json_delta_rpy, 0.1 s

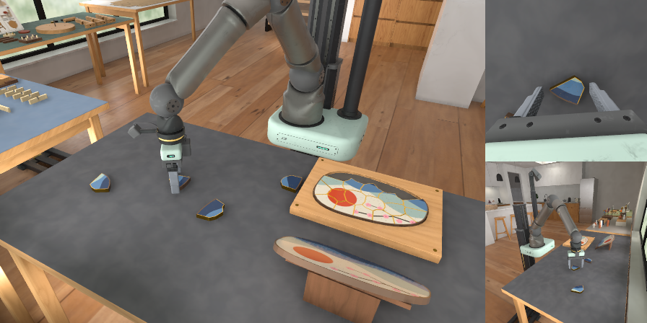R 559 -174 804, 0 0 -100, -83 -56 0, 82. Base. Camera 1115 303 1339, -74 -37 -56, -46 89 1

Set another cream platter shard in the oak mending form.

{"arm": {"position": {"x": 0.8, "y": -0.1, "z": -0.1}}}
